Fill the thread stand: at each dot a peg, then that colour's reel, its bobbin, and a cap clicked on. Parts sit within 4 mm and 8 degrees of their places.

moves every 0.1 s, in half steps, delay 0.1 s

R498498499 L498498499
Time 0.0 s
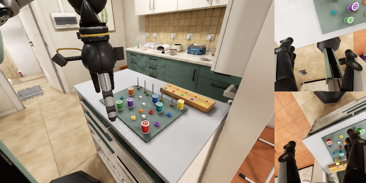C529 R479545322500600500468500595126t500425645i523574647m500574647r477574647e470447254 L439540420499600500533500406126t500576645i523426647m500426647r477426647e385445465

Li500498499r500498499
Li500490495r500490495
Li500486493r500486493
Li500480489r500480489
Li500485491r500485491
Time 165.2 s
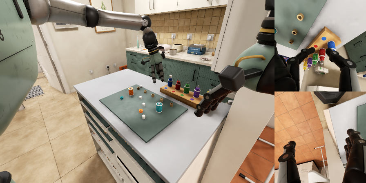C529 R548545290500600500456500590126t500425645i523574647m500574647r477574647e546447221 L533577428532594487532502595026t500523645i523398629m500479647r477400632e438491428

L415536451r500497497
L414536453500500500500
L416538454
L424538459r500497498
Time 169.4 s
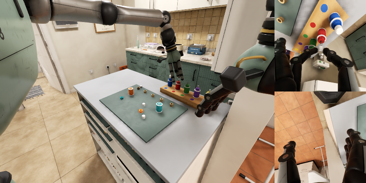C529 R548545290500600500456500590126t500425645i523574647m500574647r477574647e547447221 L559573425532594487532503595012t500516645i523412640m500486647r477412640e466489415

hold
hold
L499506497
L499514497501500503500
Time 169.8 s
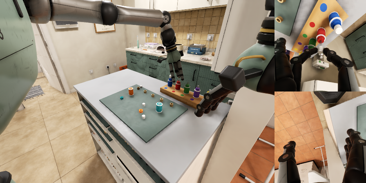C529 R548545290500600500456500590126t500425645i523574647m500574647r477574647e547447221 L560573425532594487532502595012t500516645i523412640m500486647r477412640e466489415

L497516498
L497514498
L497512498
L497510498t500497499m500505499
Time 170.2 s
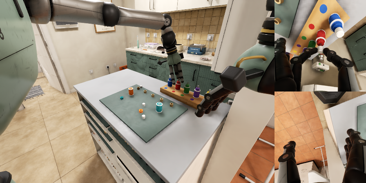C529 R548545290500600500456500590126t500425645i523574647m500574647r477574647e547447221 L560576425531594487532503595012t500516645i523412640m500486647r477412640e468491414

L497506498t500499500m500502500
Lt500501500m500500499
Lm500499500
Lt500501500
Lt500501500m500499500
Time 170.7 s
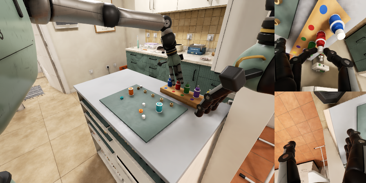C529 R548545290500600500456500590126t500425645i523574647m500574647r477574647e547447221 L560578425531594487532503595013t500517645i523412640m500485647r477412640e468492413

Lt500504500m500497500
Lt500506500i500495497m500494500r500495497
L497498498i500491493r500491493
Li500489492r500490493
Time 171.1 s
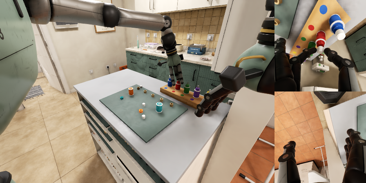C529 R548545290500600500456500590126t500425645i523574647m500574647r477574647e547447221 L560578425531594487532503595020t500520645i523411640m500482647r477410639e468492413

Li500491493r500492493
L497488498i500494495r500494495
L498478496i500497497r500496497
L495474488i500498498r500497498
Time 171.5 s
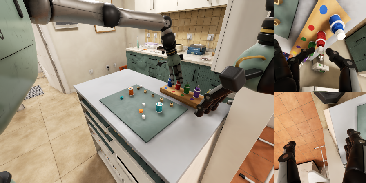C529 R548545290500600500456500590126t500425645i523574647m500574647r477574647e547447221 L560578425531594487532503595026t500523645i523399631m500479647r477400632e468491414

L491480479i500496496
L490486473i500496496
L488492472
L490500481
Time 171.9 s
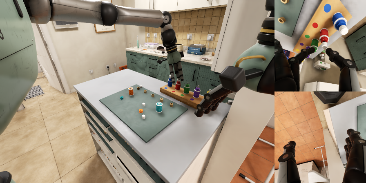C529 R548545290500600500456500590126t500425645i523574647m500574647r477574647e547447221 L559573421531594487532502595027t500523645i523400632m500479647r477398630e465490416

L496504491r500499499
L498504496
L497504498
L497504498
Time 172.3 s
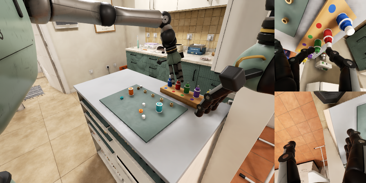C529 R548545290500600500456500590126t500425645i523574647m500574647r477574647e547447221 L558574419531594487532502595026t500523645i523401632m500479647r477399630e464490416

Lr500498498
hold
hold
L498496499
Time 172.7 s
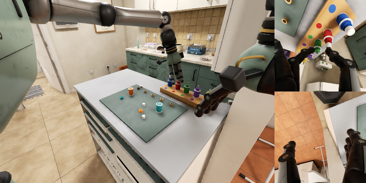C529 R548545290500600500456500590126t500425645i523574647m500574647r477574647e547447221 L558574419531594487532502595026t500522645i523401632m500479647r477399631e464491416

L497488501
L501488510
L502498520
L505512524
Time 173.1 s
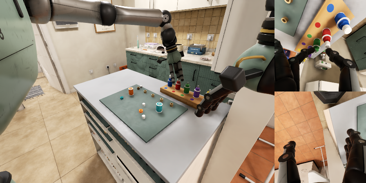C529 R548545290500600500456500590126t500425645i523574647m500574647r477574647e547447221 L559573421531594487532503595026t500523645i523401632m500479647r477399631e464490416

L504522521t500498500i500497497m500503500r500498498
L502524513t500494500m500506500
L499518502
L497510498t500494500m500506500r500498498
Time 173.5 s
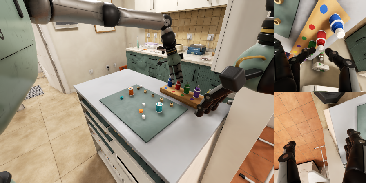C529 R548545290500600500456500590126t500425645i523574647m500574647r477574647e547447221 L560577425531594487532503595023t500521645i523401633m500481647r477399631e468491414

Lt500494500i500496496m500506500
L497500498t500494500m500506500
Lt500498499m500503498
Lt500496498i500497497m500508496r500499499
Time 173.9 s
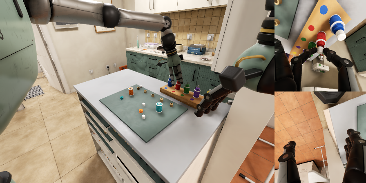C529 R548545290500600500456500590126t500425645i523574647m500574647r477574647e547447221 L560579425531594487532503595012t500515646i523402633m500486648r477400631e468492413

L498498499t500493497i500501500m500513494r500502502
L497494498t500492496i500503503m500514494r500505504
L497488498t500491497i500504503r500507505
Li500504503m500513495r500507505
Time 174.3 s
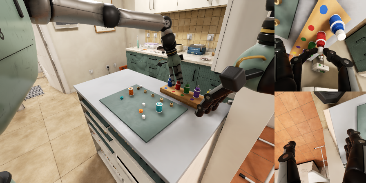C529 R548545290500600500456500590126t500425645i523574647m500574647r477574647e547447221 L560579425531594487532503595010t500515645i523405636m500487646r477402634e468492413

Lt500492497i500504503r500507505
Li500505503r500507504
Li500503502r500507504
hold
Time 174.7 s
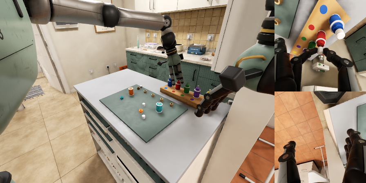C529 R548545290500600500456500590126t500425645i523574647m500574647r477574647e547447221 L560578425531594487532503595010t500515645i523411640m500487646r477413641e468492413

L498502496i500503502r500505503
L498506496t500494497i500502501m500510496r500504502
L497504498t500498499i500501500m500503499r500501500
Lt500501500i500498499m500499500r500497498
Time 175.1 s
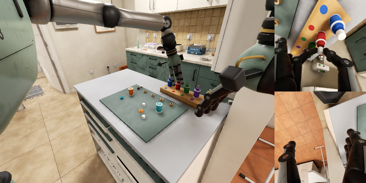C529 R548545290500600500456500590126t500425645i523574647m500574647r477574647e547447221 L560579425531594487532503595010t500515645i523413641m500487646r477417643e468492413

hold
Lt500501500
Lt500501500m500499500
Lt500503500m500497500
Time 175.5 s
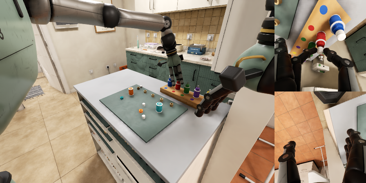C529 R548545290500600500456500590126t500425645i523574647m500574647r477574647e547447221 L560579425531594487532503595014t500517645i523411640m500485647r477415641e468492413

Lt500507500i500496497m500493500r500494497
Lt500506500i500492494m500495500r500489493
Lt500504500r500487491
hold
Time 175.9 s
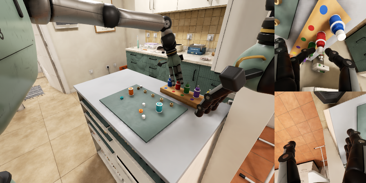C529 R548545290500600500456500590126t500425645i523574647m500574647r477574647e547447221 L560579425531594487532503595024t500522645i523408638m500480647r477407637e468492413

Lr500493494
Li500496497r500496496
Li500496497r500497497
Li500496497
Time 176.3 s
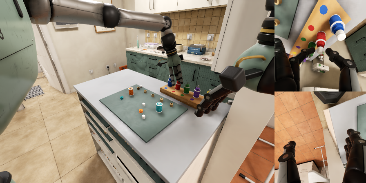C529 R548545290500600500456500590126t500425645i523574647m500574647r477574647e547447221 L560579425531594487532503595026t500523645i523404635m500479647r477399631e468492413

Li500496496
Li500496496
L497496498
L497486498i500498498
L498474496
L494472487
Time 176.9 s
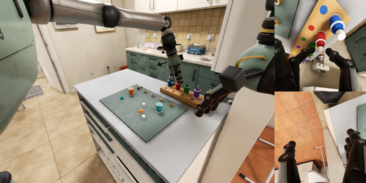C529 R548545290500600500456500590126t500425645i523574647m500574647r477574647e547447221 L560578425531594487532503595026t500523645i523403634m500479647r477398629e468492414

L491478476
L489488471
L490494473
L492502482
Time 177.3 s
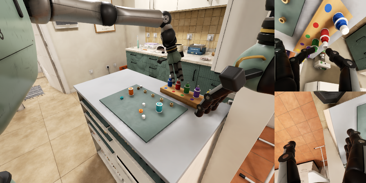C529 R548545290500600500456500590126t500425645i523574647m500574647r477574647e547447221 L559573421531594487532502595026t500523645i523404635m500479647r477398629e465490416

L495504493
L498504499
L498506499
L497506498
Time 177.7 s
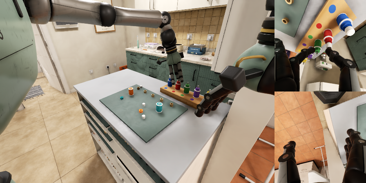C529 R548545290500600500456500590126t500425645i523574647m500574647r477574647e547447221 L558574419531594487532502595025t500522645i523404635m500479647r477398629e464491416

hold
hold
L498496499
L497488501t500502501
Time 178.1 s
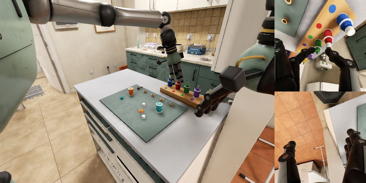C529 R548545290500600500456500590126t500425645i523574647m500574647r477574647e547447221 L558574419531594488532502595024t500522644i523404635m500479647r477398629e464491416

L501488510
L503496518t500501500
L506512522
L506522522t500498500i500493494m500502500
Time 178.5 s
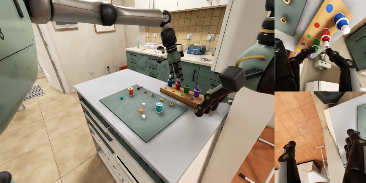C529 R548545290500600500456500590126t500425645i523574647m500574647r477574647e547447221 L559573421531594487532503595026t500523645i523404635m500479647r477398629e465490416

L502524513t500495500m500506500
L498518503
L496510500t500495500m500506500
L497502498t500495500m500506500
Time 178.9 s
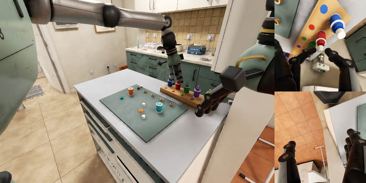C529 R548545290500600500456500590126t500425645i523574647m500574647r477574647e547447221 L560578425531594487532503595019t500520645i523400631m500483647r477398629e468492413

L498500496t500495500m500506500
Lt500499500m500502500
Lt500497498i500499499m500506497r500501501
L497498498t500494497i500502502m500511495r500504504
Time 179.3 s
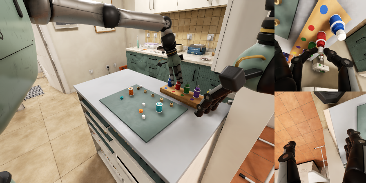C529 R548545290500600500456500590126t500425645i523574647m500574647r477574647e547447221 L560579425531594487532503595013t500517645i523399630m500487648r477398629e468492413

L497494498t500491496i500506505m500514493r500506505
L497490498i500508506m500513495r500506505
L497490498i500508506r500506505
Li500507505r500507505
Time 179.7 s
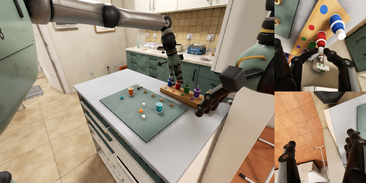C529 R548545290500600500456500590126t500425645i523574647m500574647r477574647e547447221 L560578425531594487532503595010t500516644i523404635m500488646r477403634e468492413

L498496499i500507504
Li500507504r500506504
Li500506503r500507504
L497498498i500507503r500507504
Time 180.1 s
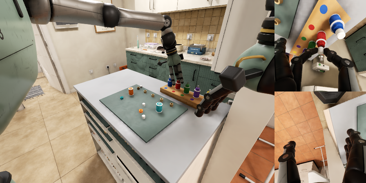C529 R548545290500600500456500590126t500425645i523574647m500574647r477574647e547447221 L560578425531594487532503595010t500516644i523414641m500488647r477411639e468492413

L497502498
L497504498t500494498i500504502m500510496
L497504498t500498499i500498499m500503499r500499499
L497502498t500501500i500496498m500499500r500497498
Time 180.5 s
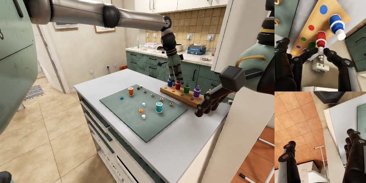C529 R548545290500600500456500590126t500425645i523574647m500574647r477574647e547447221 L560578425531594487532503595010t500516644i523419643m500488647r477416643e468492413

hold
Lt500501500m500499500r500498499
Lt500501500
Lt500503500m500497500
Lt500506500i500494497m500492500r500495497
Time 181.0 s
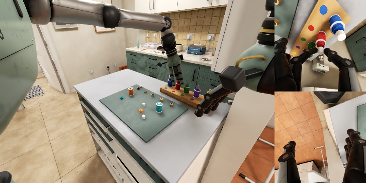C529 R548545290500600500456500590126t500425645i523574647m500574647r477574647e547447221 L560579425531594487532503595015t500518645i523416642m500486647r477413641e468493413

L498496496i500490494m500493500r500490493
L498482496t500503500i500488492r500488491
L494466499501496498500i500489492r500489492
L485452503501486498500i500491493
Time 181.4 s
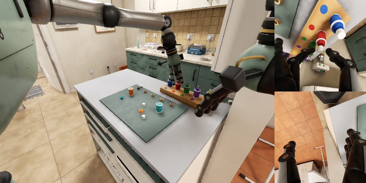C529 R548545290500600500456500590126t500425645i523574647m500574647r477574647e547447221 L560577425531594487532502595026t500523645i523406636m500479647r477404634e468492413

L468452507500478500500i500494495r500496497
L438476520500476500500e439488539
L412506528500476500500i500498498r500499499e413504543
L405524533498476499500
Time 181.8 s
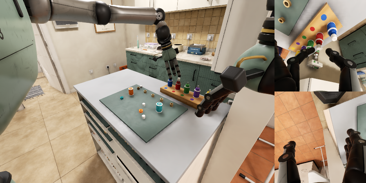C529 R548545290500600500456500590126t500425645i523574647m500574647r477574647e547447221 L553570427533594492518502598027t500523645i523399630m500479647r477398630e457489421

L406530531498474499500
L409532531500474500500
L410532529500476500500
L409534531501476498500r500498498
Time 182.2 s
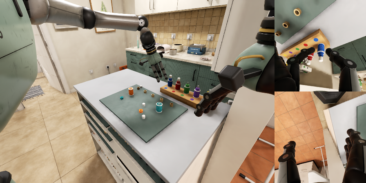C529 R548545290500600500456500590126t500425645i523574647m500574647r477574647e547447221 L530577436534594500497502600027t500523645i523398629m500479647r477399631e437492428

L410534529501476498500
L411538530500476500500
L417542529500476500500
L429544524500476500500
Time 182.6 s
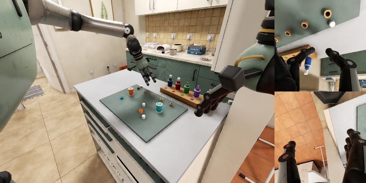C529 R548545290500600500456500590126t500425645i523574647m500574647r477574647e547447221 L511585443534594506479501598027t500523645i523398629m500479647r477399631e418494430

L444544517502476501500
L468536507500484500500
L487526502500492500500
L496514500
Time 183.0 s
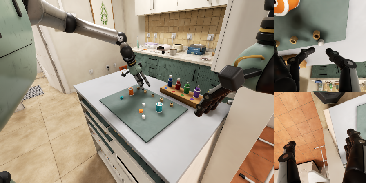C529 R548545290500600500456500590126t500425645i523574647m500574647r477574647e547447221 L501594447532594511465501594027t500523645i523398629m500479647r477399631e410496430

hold
hold
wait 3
L501496498
hold
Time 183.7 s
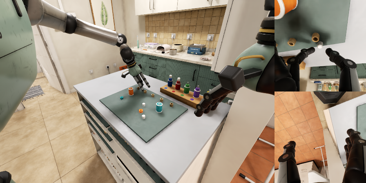C529 R548545290500600500456500590126t500425645i523574647m500574647r477574647e547447221 L501595447532594512464501593027t500523645i523398629m500479647r477399631e410496430

hold
hold
L499506495
L499516495t500499500m500503500r500498498
L498518496t500495500m500506500
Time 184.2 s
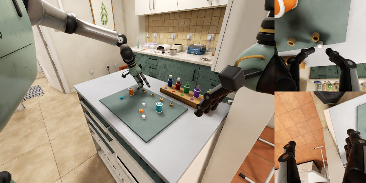C529 R548545290500600500456500590126t500425645i523574647m500574647r477574647e547447221 L501596447532594512464501593027t500523645i523398629m500479647r477399631e411497430

L499516497
L499510497t500495500m500506499r500498498
Lt500495500m500506499
Lt500495500m500506500
